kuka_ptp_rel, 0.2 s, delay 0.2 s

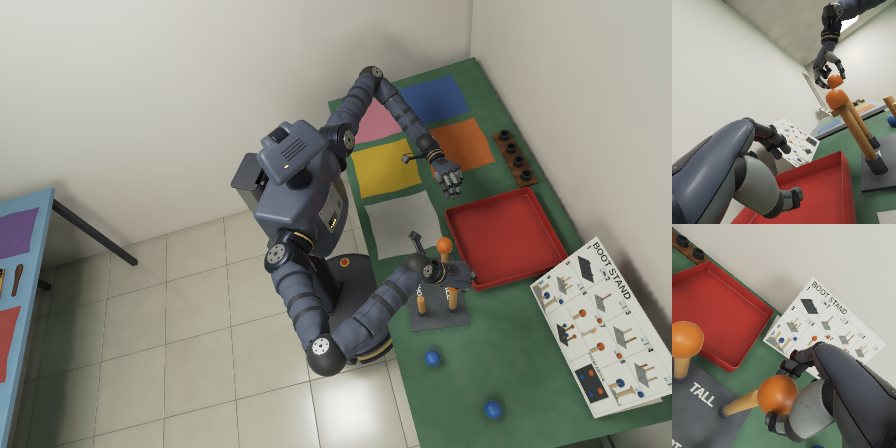R joints 111 48 -105 115 78 -57 45, 523 -121 263, -1 -1 -100, 88 48 -1, 41, tips 15 17 124, 24 74 125, 6 72 125, -10 43 56, -22 42 50. L joints 16 86 -54 115 -143 -32 -147, 444 242 156, 44 -64 -63, -48 43 -77, 44, tips 15 -17 124, 23 -76 125, 6 -77 125, -10 -40 66, -22 -39 59. Torso joints 700. Base. Camera 599 -632 1489, -33 43 -84, 93 31 -21

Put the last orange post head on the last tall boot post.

R: PTP_REL {A1 -0.82, A2 -0.17, A3 -0.28, A4 0.24, A5 -1.32, A6 0.38, A7 0.83}
R: GRIP(25.1)
L: PTP_REL {A1 -0.03, A2 0.03, A3 -0.02, A4 -0.06, A5 0.00, A6 -0.12, A7 0.01}
L: GRIP(44.3)
